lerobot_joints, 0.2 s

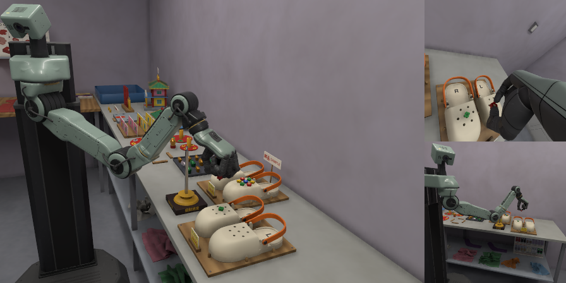R joints -42 62 81 -2 -105 2, 619 509 216, 1 0 -100, 77 64 1, 4, tips 23 38 129, 25 70 131, 8 53 78, -13 50 69. Torso joints 443. Base. Camera 1476 93 667, -86 39 -33, 40 92 4
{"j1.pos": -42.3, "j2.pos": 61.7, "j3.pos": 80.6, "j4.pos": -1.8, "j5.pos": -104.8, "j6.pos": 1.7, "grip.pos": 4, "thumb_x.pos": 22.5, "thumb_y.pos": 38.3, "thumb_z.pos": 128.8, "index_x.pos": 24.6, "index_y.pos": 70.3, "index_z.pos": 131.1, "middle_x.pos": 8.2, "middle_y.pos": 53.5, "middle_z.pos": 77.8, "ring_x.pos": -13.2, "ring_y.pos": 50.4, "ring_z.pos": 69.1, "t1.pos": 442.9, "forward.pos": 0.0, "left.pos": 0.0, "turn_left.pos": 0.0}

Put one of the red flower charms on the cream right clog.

{"j1.pos": -41.8, "j2.pos": 55.6, "j3.pos": 84.9, "j4.pos": 3.8, "j5.pos": -103.2, "j6.pos": -4.1, "grip.pos": 0, "thumb_x.pos": 23.1, "thumb_y.pos": 41.9, "thumb_z.pos": 127.0, "index_x.pos": 24.8, "index_y.pos": 67.0, "index_z.pos": 129.2, "middle_x.pos": 8.2, "middle_y.pos": 53.0, "middle_z.pos": 78.4, "ring_x.pos": -13.2, "ring_y.pos": 50.4, "ring_z.pos": 69.0, "t1.pos": 443.0, "forward.pos": 0.0, "left.pos": 0.0, "turn_left.pos": 0.0}
